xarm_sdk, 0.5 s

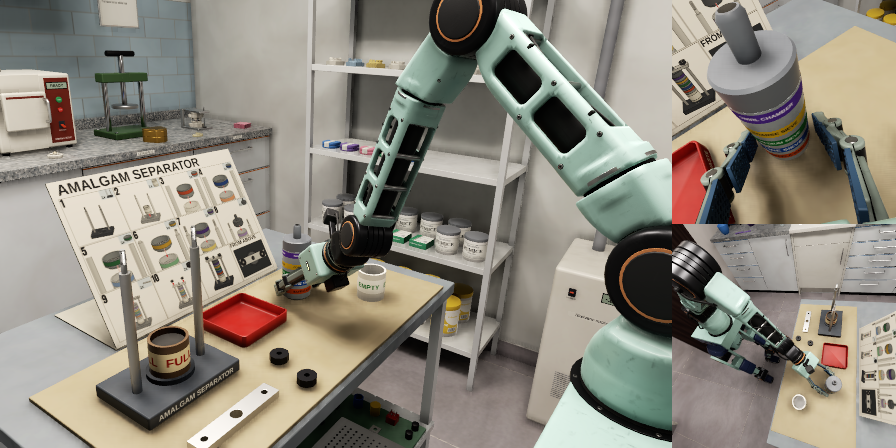R 644 -129 39, 73 -27 -63, -34 -94 0, 71. Base. Camera 25 579 502, 57 -75 -33, -79 -61 4
arm.set_servo_cartesian([644.2, -128.8, 39.4, 179.8, -50.6, -19.9])
arm.set_gripper_position(437)
base.move(0.0, 0.0, 0.0)

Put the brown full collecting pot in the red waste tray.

arm.set_servo_cartesian([619.2, -114.0, 60.2, 179.7, -50.5, -19.3])
base.move(-0.1, -0.2, 0.0)
